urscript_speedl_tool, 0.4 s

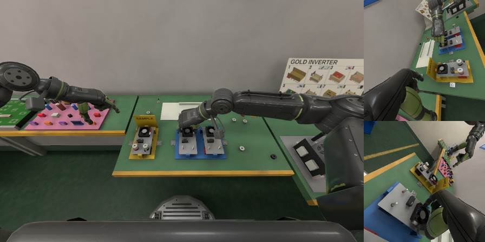R 25 449 320, 0 98 21, -100 0 -1, 29, tips 15 16 124, 15 75 125, 6 45 63, -10 43 56, -22 42 51. L -303 351 319, 0 100 0, -81 0 -58, 59, tips 15 4 124, 15 -97 125, 7 -44 74, -10 -40 66, -21 -39 59. Base. Head 0 50. Camera 497, 0 77 64, 100 0 0

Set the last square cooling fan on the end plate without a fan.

speedl(in_tool([0.000, 0.000, 0.001, 0.00, 0.00, 0.00]), a=5) # right
rq_move(164) # right
set_thumb([-0.002, -0.034, 0.003]) # right
set_index([-0.002, 0.031, 0.003]) # right
set_middle([0.000, 0.000, 0.000]) # right
set_ring([0.000, 0.000, 0.000]) # right
set_little([0.000, 0.000, 0.000]) # right
speedl(in_tool([0.000, 0.000, 0.000, 0.00, 0.00, 0.00]), a=5) # left
rq_move(97) # left
set_thumb([0.000, 0.000, 0.000]) # left
set_index([0.000, 0.000, 0.000]) # left
set_middle([0.000, 0.000, 0.000]) # left
set_ring([0.000, 0.000, 0.000]) # left
set_little([0.000, 0.000, 0.000]) # left
set_base([0.000, 0.000, 0.000])
set_head([0.00, 0.00])
